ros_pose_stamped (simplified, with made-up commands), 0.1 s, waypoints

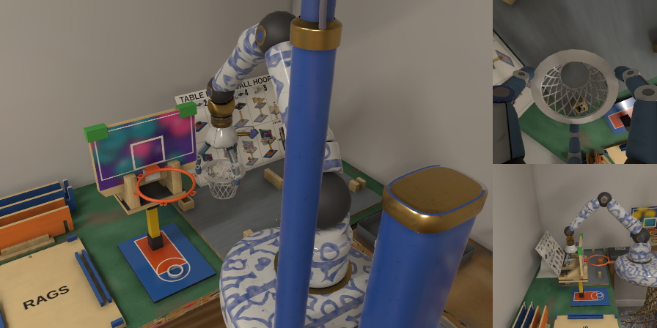R 542 -55 930, -1 0 -100, -54 84 0, 125, tips 0 -72 147, 62 35 147, -60 34 147. Base. Camera -461 493 1657, 72 -45 -53, -52 -85 1
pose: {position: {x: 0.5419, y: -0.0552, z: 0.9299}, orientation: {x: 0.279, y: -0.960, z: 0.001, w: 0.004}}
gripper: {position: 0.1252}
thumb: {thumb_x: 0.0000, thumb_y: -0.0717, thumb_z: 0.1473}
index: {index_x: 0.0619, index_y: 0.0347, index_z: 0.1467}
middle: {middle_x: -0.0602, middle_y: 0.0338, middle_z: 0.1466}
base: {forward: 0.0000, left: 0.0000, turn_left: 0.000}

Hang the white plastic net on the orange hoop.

pose: {position: {x: 0.5271, y: -0.0543, z: 0.9490}, orientation: {x: 0.287, y: -0.958, z: 0.001, w: 0.006}}
gripper: {position: 0.1106}
thumb: {thumb_x: 0.0000, thumb_y: -0.0658, thumb_z: 0.1484}
index: {index_x: 0.0516, index_y: 0.0289, index_z: 0.1487}
middle: {middle_x: -0.0514, middle_y: 0.0297, middle_z: 0.1486}
base: {forward: -0.0005, left: -0.0001, turn_left: 0.000}
